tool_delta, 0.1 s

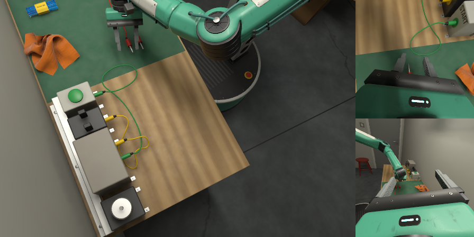R -210 488 924, 10 8 -99, -92 -38 -12, 110. L -77 832 517, 10 80 -59, -99 1 -15, 48. Base. Camera 1706, 10 95 30, 99 -11 0

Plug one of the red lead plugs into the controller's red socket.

R500500500 L461499480510500486500 B500500500
